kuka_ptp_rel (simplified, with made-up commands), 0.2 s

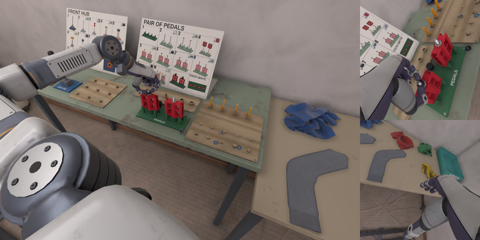R joints 62 101 -41 120 -89 71 -156, 425 -441 254, 0 0 -100, 100 0 0, 96, tips 15 -12 123, 21 106 124, 4 106 125, -13 107 122, -28 104 102. L joints 103 108 -103 102 102 -58 -29, 395 560 106, 0 0 -100, -95 31 0, 4, tips 18 -33 106, 18 -60 108, 7 -45 63, -10 -42 56, -22 -42 51. Torso joints 678. Base. Head 47 46. Camera 104 59 535, 47 51 -72, 74 -68 0

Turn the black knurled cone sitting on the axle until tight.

L: PTP_REL {A1 0.71, A2 -5.53, A3 -1.54, A4 -9.53, A5 12.54, A6 -10.47, A7 -26.08}
L: GRIP(0.0)
